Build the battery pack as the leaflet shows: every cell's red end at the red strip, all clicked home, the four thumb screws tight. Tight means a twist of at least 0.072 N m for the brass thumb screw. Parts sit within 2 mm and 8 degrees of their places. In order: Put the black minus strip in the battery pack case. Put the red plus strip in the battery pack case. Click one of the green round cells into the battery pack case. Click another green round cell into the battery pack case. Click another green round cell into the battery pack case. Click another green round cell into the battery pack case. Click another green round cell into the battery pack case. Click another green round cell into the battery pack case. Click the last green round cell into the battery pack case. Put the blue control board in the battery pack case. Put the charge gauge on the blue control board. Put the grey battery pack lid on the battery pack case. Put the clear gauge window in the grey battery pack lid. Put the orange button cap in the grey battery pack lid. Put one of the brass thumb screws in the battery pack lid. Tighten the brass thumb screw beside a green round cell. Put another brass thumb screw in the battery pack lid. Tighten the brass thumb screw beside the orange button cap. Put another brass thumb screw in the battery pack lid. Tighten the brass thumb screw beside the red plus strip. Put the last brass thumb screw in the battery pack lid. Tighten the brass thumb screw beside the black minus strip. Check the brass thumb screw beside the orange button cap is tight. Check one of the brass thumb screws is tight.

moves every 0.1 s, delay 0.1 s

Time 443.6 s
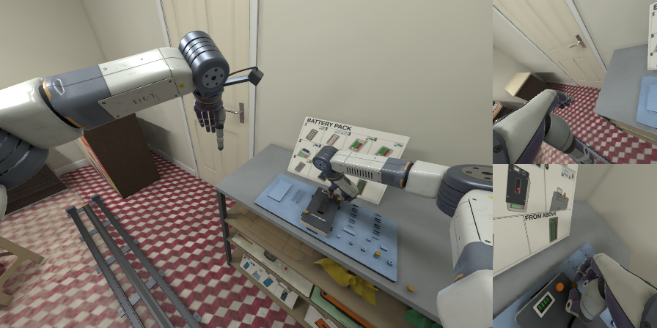C536 R596629367499600500599501487008t516530607i518562608m507545564r490542556l478541551e617558303 L479555361500600500523500403096t515512623i521394624m504394625r487393622l472396602e415525293

R501501500500441500500m500500506l501498506
R501500501501442500500m499500506r500500503l501499504
R501500501501442500500r500500502l500500503
R500500501501442501500m500500503r500500502l500500502
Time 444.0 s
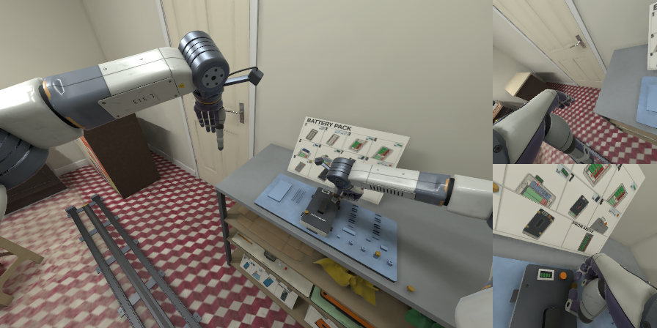C536 R596629367500600499579501562007t517531607i518563608m506544572r490540562l479539557e628557287 L479554361500600500523500403096t515512623i521394624m504394625r487393622l472396602e415525293

R500500501500445501500m500500502r500500502
R500500501501447501500r500500502
R500500501501453501500r500500502l501500501
R501500501501458501500
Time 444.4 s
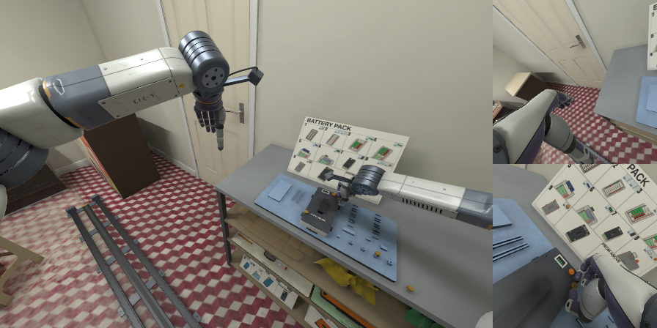C536 R596629367501600499509501600007t517531607i518563608m506544574r490540565l478539559e634558274 L479554361500600500523500403096t515512623i521394624m504394625r487393622l472396602e415525293

R500500502500463501500
R501500502500464501500
R500500502500465501500
R500500501500464501500
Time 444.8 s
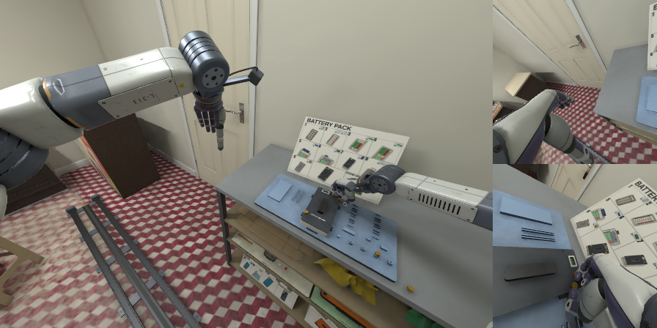C536 R596629367500600499466501594007t517531607i518563608m506544574r490540566l479539560e634558273 L479554361500600500523500403096t515512623i521394624m504394625r487393622l472396602e415525293

R499500501500463500500
R499500501501461500500e493498519
R498500500501458501500 Le500503501
R499500500500454501500e485498532 Le500504501
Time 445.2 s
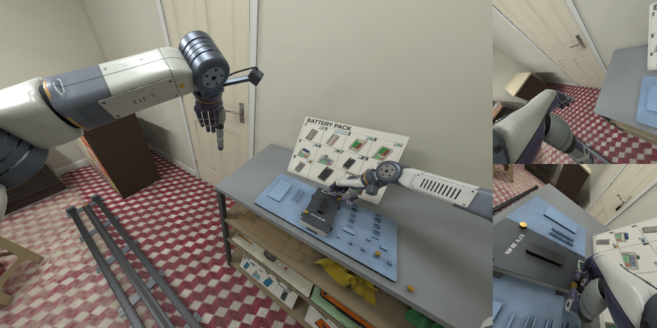C536 R595630368501600499425501566007t517531607i518563608m506544574r490540566l479539560e632559279 L479555361500600500523500403096t515512623i521394624m504394625r487393622l472396602e415525294

R498500500500448500500
R498498501501444500500
R498500499500441500500
R499501499499441500500e461504551
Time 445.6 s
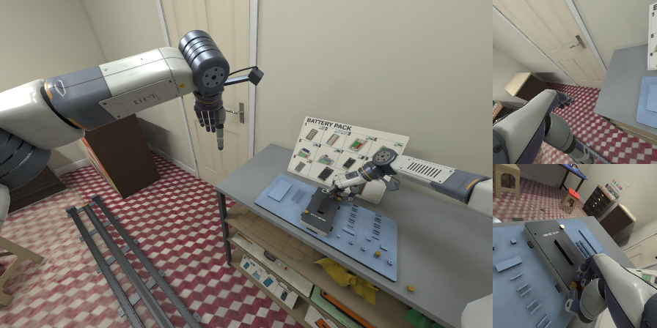C536 R595629368500600501400500503007t517531607i518563608m506544574r490540566l479539560e623559296 L479554361500600500523500403096t515512623i521394624m504394625r487393622l472396602e415525294

R499500499499441500500
R499500499500445499500
R499501498500454499500
R500501499499468499500
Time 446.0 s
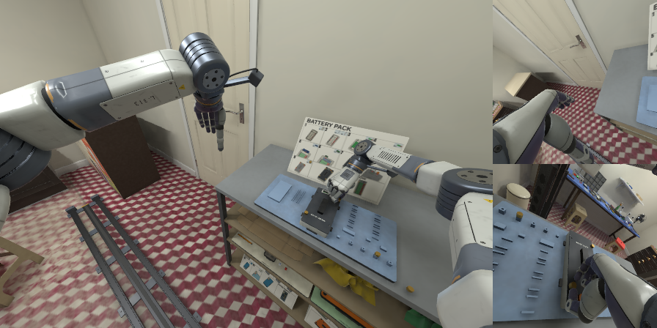C536 R594630367499600501425500434007t517531607i518563608m506544574r490540566l479539560e609561310 L479555361500600500523500403096t515512623i521394624m504394625r487393622l472396602e415526294

R501502499499484499500
hold
R501502499
hold
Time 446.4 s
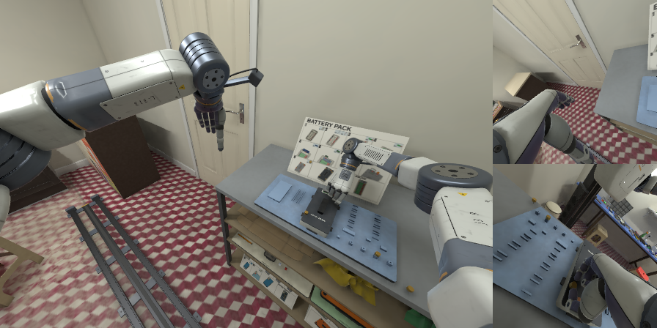C536 R594630367499600500440500420007t517531607i518563608m506544574r490540566l479539560e606562312 L479555361500600500523500403096t515512623i521394624m504394625r487393622l472396602e415526294

hold
hold
Rt500505500i500495500
hold
Ri500494500
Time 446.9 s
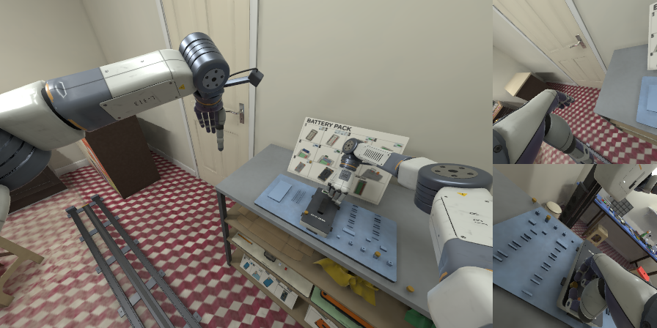C536 R594630367500600500440500420003t517533607i518560608m506544574r490540566l479539560e606562312 L479555361500600500523500403096t515512623i521394624m504394625r487393622l472396602e415526294

Rt500498500
Rt501500498i501497498
Rt501504497i501496496m500500497r500500497l500500498
Rt501507497i501495496
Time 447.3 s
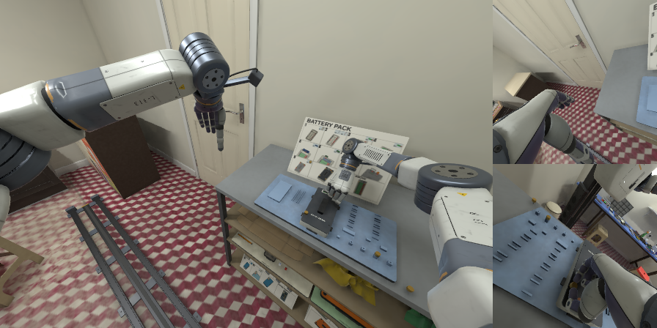C536 R594630367500600500440500420003t518532606i519558608m506544573r490540565l479539559e606562313 L479555361500600500523500403096t515512623i521394624m504394625r487393622l472396602e415526294

Rm500500497r500500497l501500497
R500500500500507500500i501494498m500500497r500500497e503497499
R500500501500519500500m500500497l501501498
R501500501500534500500m500500497r500500497l500500498
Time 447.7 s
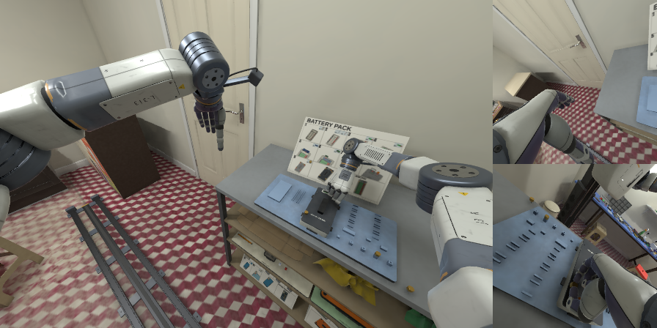C536 R594630367500600500432500426002t518534606i518558608m506544569r490540561l479540556e608560312 L479554361500600500523500403096t515512623i521394624m504394625r487393622l472396602e415525294

R501500501500547500500i501494497m500500497l500500498
R501501501500555500500m500500497r500501497l500500498e538495460
R501501501500559500500
R502501501500559501500m500500497r500501498l500501498
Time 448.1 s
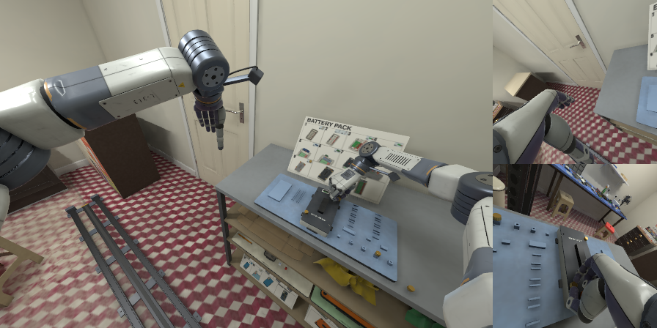C536 R595629368501600500401501486002t518534606i518558608m506544566r490541558l479540554e620559298 L479554361500600500523500403096t515512623i521394624m504394625r487393622l472396602e415525294

R502501500500559501500
R501500500501555500500m500501498r500501498l500501498
R501501500501550500500
R501501500501545500500
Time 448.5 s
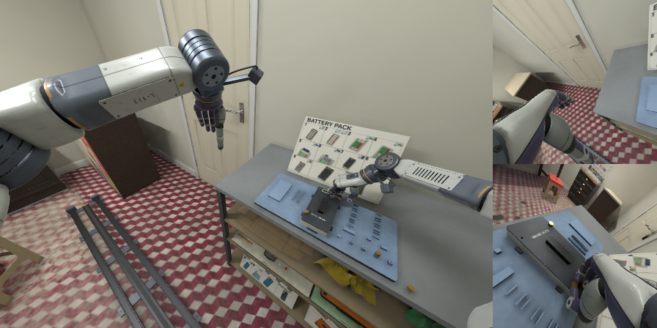C536 R595629368500600499418501557002t518534606i518558608m506545563r490542556l478541551e631558281 L479554361500600500523500403096t515512623i521394624m504394625r487393622l472396602e415525294

R501501500500541500500
R500501500500538500500
R500501500500536500500
R500501499500536500500
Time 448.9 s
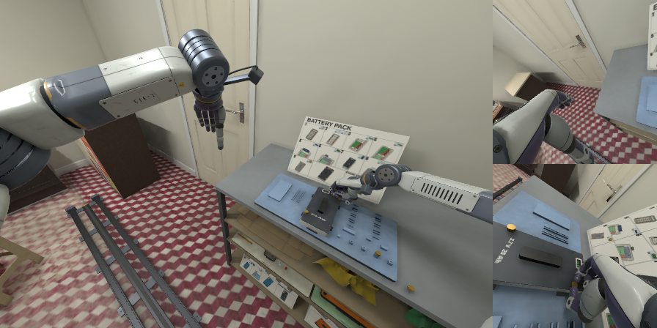C536 R596629368500600499463501593002t517534606i518558608m506545563r490542556l478541551e634558273 L479554361500600500523500403096t515512623i521394624m504394625r487393622l472396602e415525294

R500501499500536500500
R500501500500536500500
R500501500500539500500
R500501500500544499500e495497518
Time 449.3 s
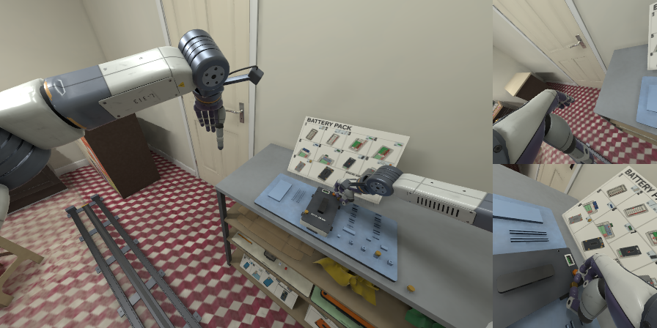C536 R596629367498600499505501600002t517534606i518558608m506545563r490542556l478541551e634558273 L479554361500600500523500403096t515512623i521394624m504394625r487393622l472396602e415525294

R499501500500549499500
R499500500500553499500e484494537 Le500499500
R499500500499557499500
R499500500499559499500
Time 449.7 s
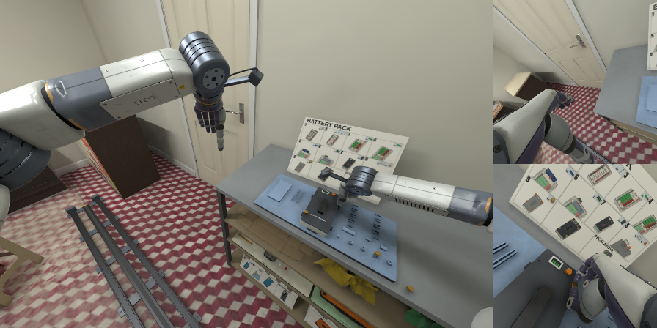C536 R596630367498600501568501574002t517534606i518558608m506545563r490542556l478541551e629557285 L479554361500600500523500403096t515512623i521394624m504394625r487393622l472396602e415525294

R499501500499559499500e471498548
R499501500499559499500
R499500500498559500500
R499501500498559500500e468504537
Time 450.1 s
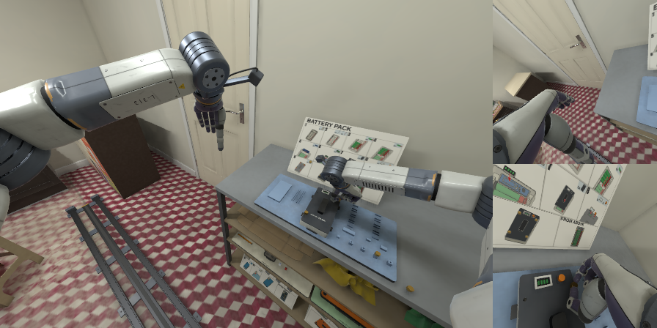C536 R596630366499600501600502494002t517534606i518558608m506545563r490542556l478541551e618558301 L479555361500600500523500403096t515512623i521394624m504394625r487393622l472396602e415525294

R499501501498558500500
R499500501498551499500
R499500501499540500500
R499501501499523500500
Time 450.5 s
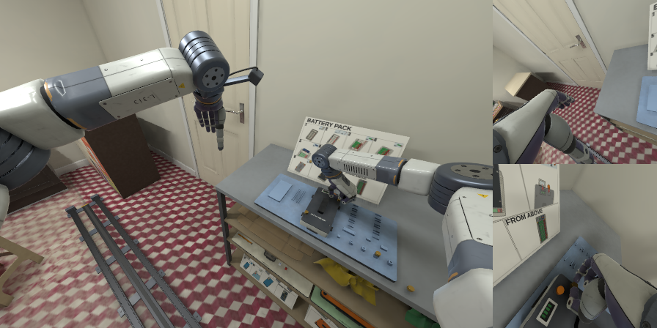C536 R595630366500600501580501441002t517534606i518558608m506545563r490542556l478541551e609560310 L479554361500600500523500403096t515512623i521394624m504394625r487393622l472396602e416525294

hold
hold
hold
R500499500t501504498i501495497r500501500
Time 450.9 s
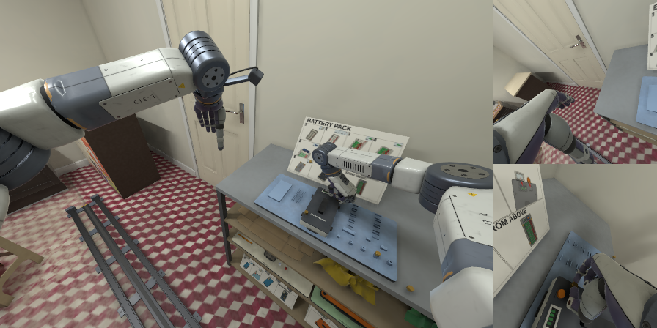C536 R595630366500600501575500434002t517534606i518558608m506545563r490542556l478541551e608560312 L479554361500600500523500403096t515512623i521394624m504394625r487393622l472396602e415525294

R500498500500498501500t500501499i500498499
R501498500500487501500t500499500i500501500r500499500
R501499500500474500500t500496500i500503500r500499500e510492492
R501499500500459500500t500495501i500503499
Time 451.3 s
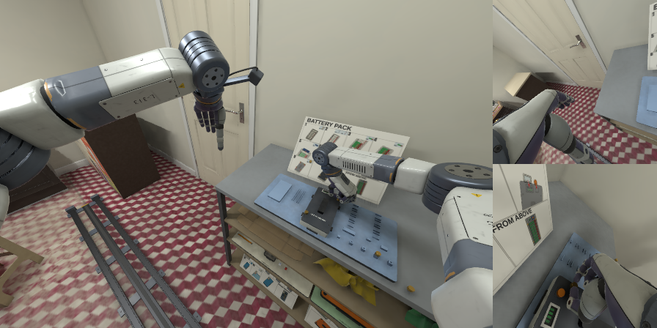C536 R595629366499600501585501447004t517532606i518559608m506545563r490542556l478541551e610559309 L479554361500600500523500403096t515512623i521394624m504394625r487393622l472396602e415525293

R501500500500448500500t500497500i499504500m500500501
R502500500500442500500t500501500m500499505r500498503l501498502
R502500501500441500500t501501500m500500506r500499506l500498505e531496466
R501500501500441500500m500500506r500499505l500499504
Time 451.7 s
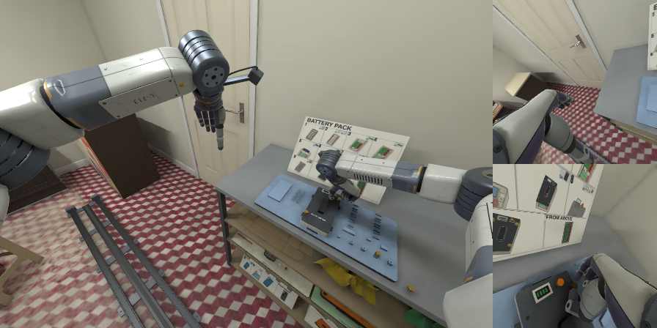C536 R596629367499600500598501518008t517531606i518563608m506544567r491540559l479539553e620557299 L479554361500600500523500403096t515512623i521394624m504394625r487393622l472396602e415525294

R500500501501442500500m500500506l500500503
R500501501501442500500i500500499m500500502r500500502
R501500501501442500500m500500502r500500502l500500502
R501500501501444501500m500500502
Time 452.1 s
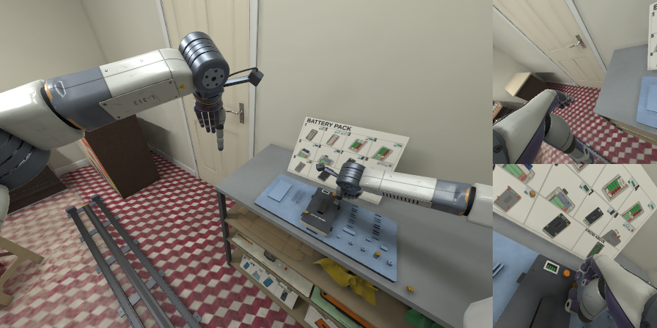C536 R596630367500600499557501582008t518530606i518563608m506544572r491540563l478539557e630558283 L479555361500600500523500403096t515512623i521394624m504394625r487393622l472396602e415525294

R501500501501448501500m500500502r500500502l500500502
R500500501501453501500m500500502r500500502
R500500501500458501500l501500502
R500500502500462501500
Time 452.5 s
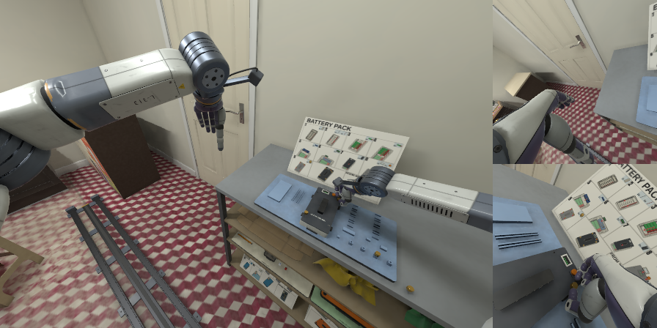C536 R595630367500600499495501600008t518530606i518564608m506544574r491540565l478539559e634558273 L479555361500600500523500403096t515512623i521394624m504394625r487393622l472396602e415525294

R501500502500464501500
R501500502501465501500
R500500501501465501500
R499500501500463500500
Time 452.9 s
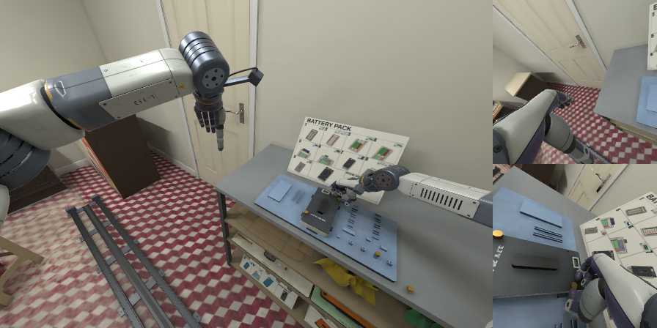C536 R596630368500600499450500586008t518530606i518564608m506544574r491540565l479539560e634558274 L479555361500600500523500403096t515512623i521394624m504394625r487393622l472396602e415525294

R499500501500460500500
R498500501500457500500e489498527 Le501500500
R498500500500453501500
R498498501501448501500
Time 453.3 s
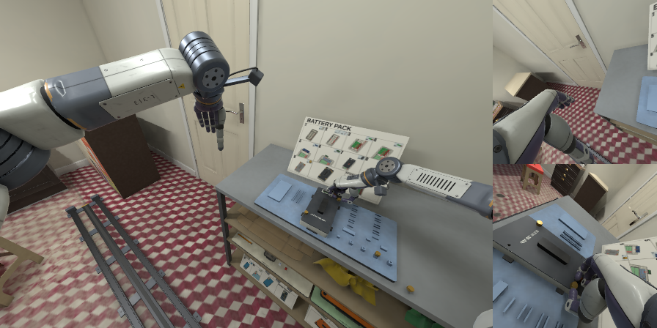C536 R595629368500600499411501546008t518530606i518564608m506544574r491540565l479539560e630558283 L479554361500600500523500403096t515512623i521394624m504394625r487393622l472396602e415525294

R498500499500443500500e472503548
R498500499500441500500
R498500499500441500500
R499501499500441500500e459504547
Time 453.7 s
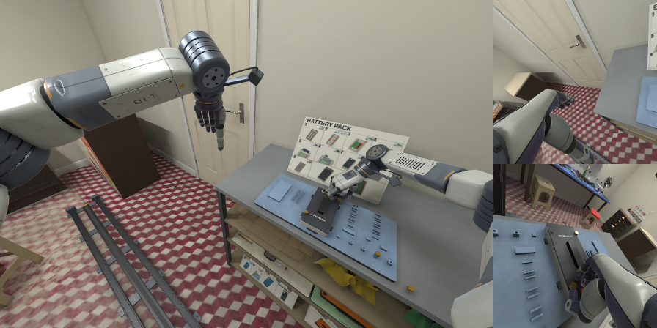C536 R594629368499600501404500471008t518530606i518564608m506544574r491540565l479539560e618560301 L479555361500600500523500403096t515512623i521394624m504394625r487393622l472396602e415525294

R500501499500446499500
R500499499499454499500
R500501498499468498500
R500503499
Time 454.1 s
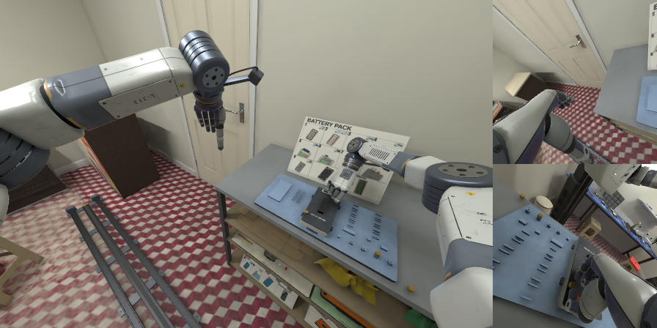C536 R594629367499600500439499421008t518530606i518564608m506544574r491540565l479539560e606560312 L479554361500600500523500403096t515512623i521394624m504394625r487393622l472396602e416525293

R501503499500495499500
R501502500
hold
hold
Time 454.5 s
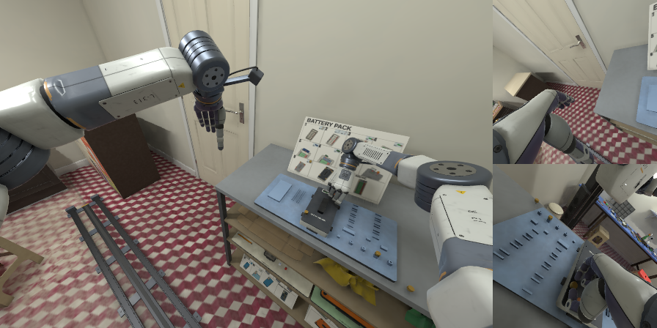C536 R594630367499600500443500418008t518530606i518564608m506544574r491540565l479539560e605561313 L479554361500600500523500403096t515512623i521394624m504394625r487393622l472396602e415525294

R500500500
Rt500505500i501495500
hold
Ri501495500
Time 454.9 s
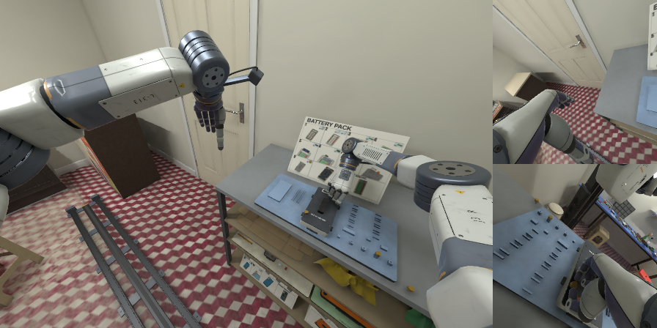C536 R594630367500600500443500418003t517533607i519560608m506544574r491540565l479539560e605560313 L479554361500600500523500403096t515512623i521394624m504394625r487393622l472396602e415525294

Rt500498500i500495500
Rt500499499i500499499
Rt500502498i500497498m500500498r499500498l500500498
Rt501506497i501496497m500500497r500500497
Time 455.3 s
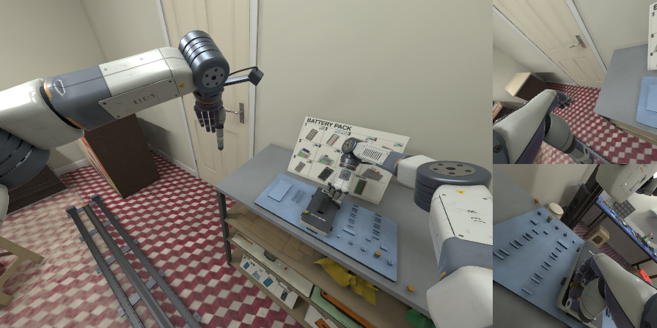C536 R594630367500600500443500418003t517532606i518558608m506544574r490540565l479539559e606561313 L479554361500600500523500403096t515512623i521394624m504394625r487393622l472396602e415525294

Rm500500497r500500497l501500497
R500500500500502500500t501506498i501494498m500500497r500500497
R500500501500513500500m500500497r500500497l501500498
R500500501500527500500i501494497m500500497r500500497l500500498e515498488
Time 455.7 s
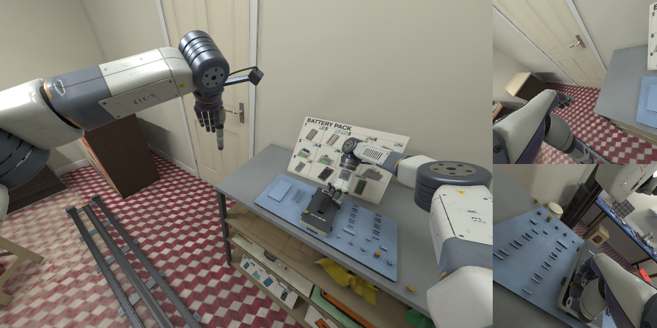C536 R594630367500600500438500421002t518534606i518558608m506544570r490540561l479539556e606561313 L479554361500600500523500403096t515512623i521394624m504394625r487393622l472396602e415525294

R500500502500542500500m500500497r500500497l500500498
R501500502500552500500m500500497l500500498
R501500501500557500500e540495457
R501500501500559501500m500500497r500501498l500501498
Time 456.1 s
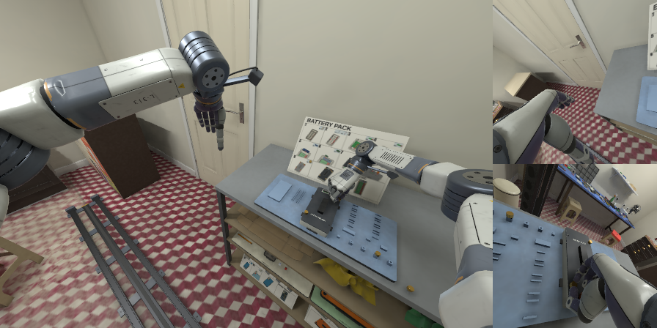C536 R595630368501600500403501474002t518534606i519558608m507544566r491540559l479539554e618559301 L479554361500600500523500403096t515512623i521394624m504394625r487393622l472396602e415525294

R501500501500559501500
R501500501500558501500
R501500500500553500500m500501498r499501499l500501499
R501501500500548500500
